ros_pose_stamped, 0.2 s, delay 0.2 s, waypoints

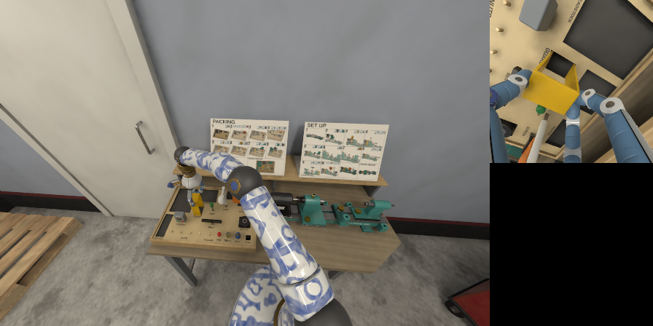R 509 434 149, 0 1 -100, 100 2 0, 34, tips 0 -59 146, 4 6 146, -6 6 144. Base. Head 4 42. Camera 24 157 812, 74 5 -67, 7 -100 0
pose: {position: {x: 0.5089, y: 0.4343, z: 0.1491}, orientation: {x: -0.701, y: -0.713, z: -0.005, w: 0.002}}
gripper: {position: 0.0340}
thumb: {thumb_x: 0.0000, thumb_y: -0.0591, thumb_z: 0.1459}
index: {index_x: 0.0041, index_y: 0.0062, index_z: 0.1458}
middle: {middle_x: -0.0059, middle_y: 0.0062, middle_z: 0.1443}
base: {forward: 0.0000, left: 0.0000, turn_left: 0.000}
head: {pan: 0.068, tilt: 0.733}

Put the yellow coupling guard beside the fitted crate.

pose: {position: {x: 0.5085, y: 0.4338, z: 0.1353}, orientation: {x: -0.701, y: -0.713, z: -0.004, w: 0.002}}
gripper: {position: 0.0354}
thumb: {thumb_x: 0.0000, thumb_y: -0.0199, thumb_z: 0.1381}
index: {index_x: -0.0231, index_y: -0.0189, index_z: 0.1177}
middle: {middle_x: 0.0244, middle_y: -0.0140, middle_z: 0.1138}
base: {forward: 0.0003, left: -0.0003, turn_left: 0.001}
head: {pan: 0.064, tilt: 0.732}
